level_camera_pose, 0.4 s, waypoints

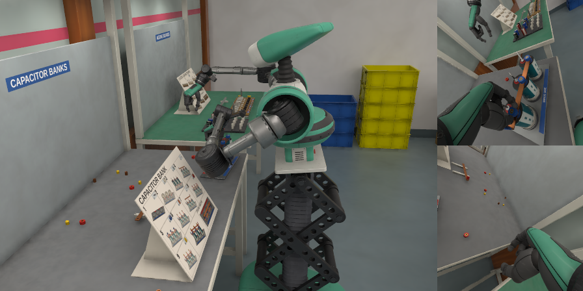R -156 561 2038, -1 100 0, -85 -1 -52, 16, tips 15 25 124, 15 69 125, 6 44 74, -10 40 66, -21 39 59. L -21 643 1672, 1 100 1, 42 0 -91, 0, tips 4 -35 124, 26 -56 125, 6 -45 69, -10 -42 62, -22 -41 56. Base. Camera 784, -1 36 93, 100 3 0
R461640759499600500415499448016t500500500i500500500m500500500r500500500l500500500 L495661668501600501542500409000t500500500i500500500m500500500r500500500l500500500 B500500500

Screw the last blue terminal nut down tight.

Rr500500499 L495661668501600501542500409008t500506500i500493500m500500499
